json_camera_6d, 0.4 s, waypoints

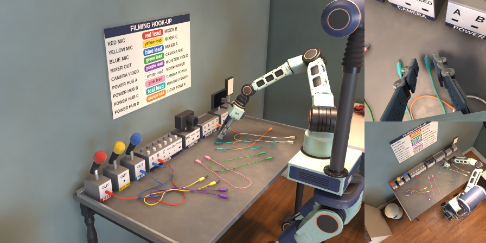R 211 64 1996, -48 81 33, -1 -39 92, 32. Base. Camera 899, -3 -92 -39
{"arm": {"position": [0.211, 0.064, 1.996], "rotation": [-0.878, -0.438, -0.192, -0.010, -0.385, 0.923], "gripper": 0.032}, "base": [0.000, 0.000, 0.000]}

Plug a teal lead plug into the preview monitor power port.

{"arm": {"position": [0.209, 0.103, 2.015], "rotation": [-0.878, -0.435, -0.199, -0.018, -0.384, 0.923], "gripper": 0.032}, "base": [0.000, 0.000, 0.000]}
